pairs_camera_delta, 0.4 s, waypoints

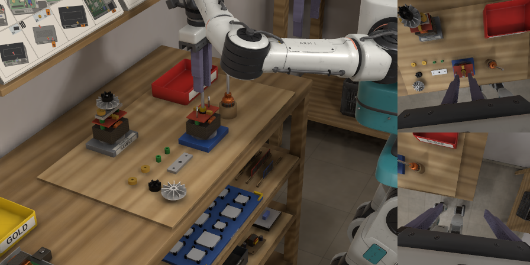R 303 -309 1863, 3 84 54, 46 -49 74, 128. L 9 -121 1648, 3 84 54, 50 -48 72, 26. Base. Camera 955, -3 -84 -54

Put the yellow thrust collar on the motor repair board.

R: position x=+0 y=+0 z=+0 | L: position x=+1 y=+53 z=+34 rotation rx=-0.5 ry=+0.0 rz=+0.2 | base forward=+0 left=+0 turn_left=+0.0
